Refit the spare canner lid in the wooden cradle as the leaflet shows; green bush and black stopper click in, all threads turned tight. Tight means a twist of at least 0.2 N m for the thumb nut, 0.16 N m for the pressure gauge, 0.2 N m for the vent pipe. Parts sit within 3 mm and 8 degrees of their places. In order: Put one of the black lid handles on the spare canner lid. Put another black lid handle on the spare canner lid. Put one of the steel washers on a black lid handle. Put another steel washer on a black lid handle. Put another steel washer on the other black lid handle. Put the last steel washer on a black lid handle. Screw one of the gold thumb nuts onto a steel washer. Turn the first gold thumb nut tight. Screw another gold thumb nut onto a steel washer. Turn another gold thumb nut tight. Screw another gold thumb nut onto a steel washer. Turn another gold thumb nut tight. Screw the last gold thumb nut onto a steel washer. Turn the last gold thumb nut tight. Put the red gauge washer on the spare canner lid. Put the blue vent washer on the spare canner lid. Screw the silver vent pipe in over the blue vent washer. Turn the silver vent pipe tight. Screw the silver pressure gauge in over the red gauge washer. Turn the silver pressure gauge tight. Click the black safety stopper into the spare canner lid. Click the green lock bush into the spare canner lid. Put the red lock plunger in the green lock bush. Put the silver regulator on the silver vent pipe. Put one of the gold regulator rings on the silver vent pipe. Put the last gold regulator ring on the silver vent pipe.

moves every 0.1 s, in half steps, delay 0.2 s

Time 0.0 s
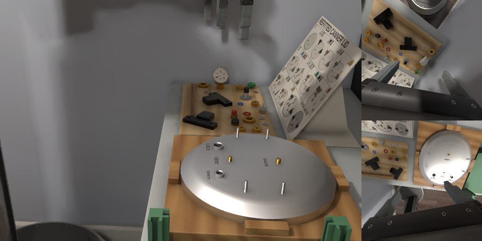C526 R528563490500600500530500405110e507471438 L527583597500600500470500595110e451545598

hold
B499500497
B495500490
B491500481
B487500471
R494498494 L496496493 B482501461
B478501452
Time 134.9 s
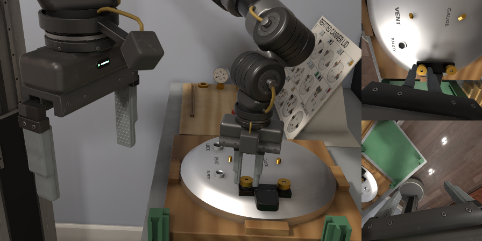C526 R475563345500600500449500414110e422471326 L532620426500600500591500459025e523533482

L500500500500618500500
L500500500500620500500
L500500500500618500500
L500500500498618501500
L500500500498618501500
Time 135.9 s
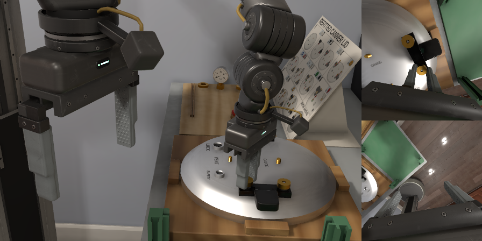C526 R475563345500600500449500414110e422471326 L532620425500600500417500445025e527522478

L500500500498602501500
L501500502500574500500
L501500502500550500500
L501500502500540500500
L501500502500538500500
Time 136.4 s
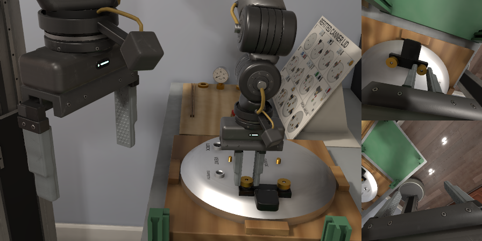C526 R475563345500600500449500414110e422471326 L532620425500600500400500508025e528517476

L501500502500538500500
L501500502500556500500
L500500500500584500500e500472484
L500502500500594500500
L501500502500582500500
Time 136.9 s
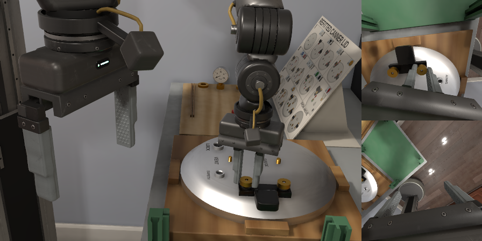C526 R475563345500600500449500414110e422471326 L532620425500600500420500560025e529513474

L501500502500556500500
hold
hold
L501500502500500500500
hold
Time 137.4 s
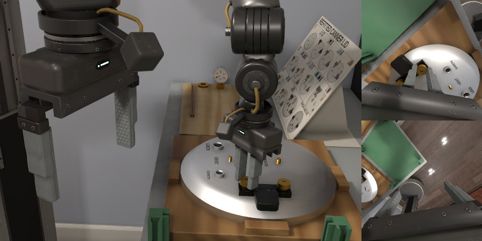C526 R475563345500600500449500414110e422471326 L532620425500600500443500582025e528509471

L501500502500500500510
L501500502500500500509
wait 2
L499500498500496500500
L499500498500476500500
L499500498500452500500
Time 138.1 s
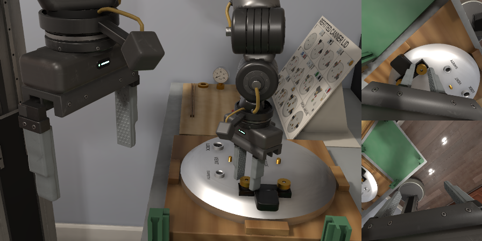C526 R475563345500600500449500414110e422471326 L532620426500600500443500582034e528509472

L500500500500422500500
L498500501500398500500
L499500503500384500500
L501500502500382500500
L500500500500380500500
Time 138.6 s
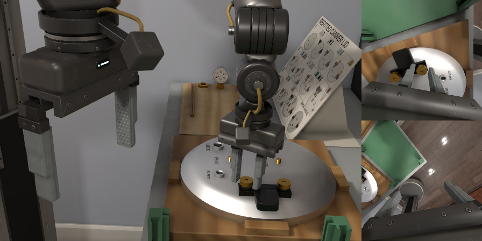C526 R475563345500600500449500414110e422471326 L531620425500600500404500527034e529514475

L500500500502380499500
L500500500502382499500
L500502500500382500500
L500502500500382500500
L500500500500382500500
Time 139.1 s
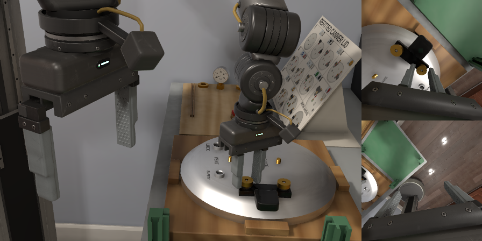C526 R475563345500600500449500414110e422471326 L532620425500600500420500440034e527522478

L498500501500382500500
L498500501500380500500
L501500502502382499500
L500500500502382499500
L499500498500382500500
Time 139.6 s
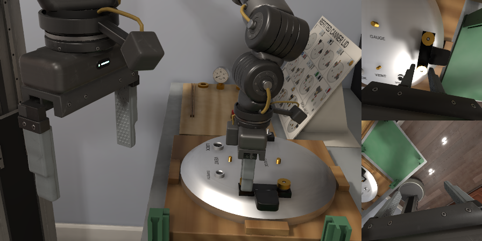C526 R475563345500600500449500414110e422471326 L532621426500600500519500402034e525528481

L500500500500382500500
L501500502500382500500
L500500500500382500500
L498500501500382500500
L500500500500382500500
